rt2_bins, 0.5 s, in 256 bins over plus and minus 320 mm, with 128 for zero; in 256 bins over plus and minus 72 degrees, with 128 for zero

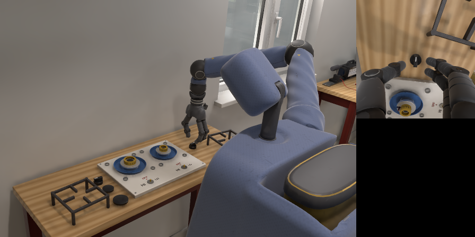R 738 -437 45, 1 0 -100, -100 -7 -1, 48, tips 0 -36 177, 15 35 178, -15 34 178. Base. Camera -396 716 871, 67 -62 -41, -66 -75 6

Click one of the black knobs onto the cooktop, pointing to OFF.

0 128 128 117 128 128 128 199 128 131 128 128 126 128 128 125 128 128 128 128
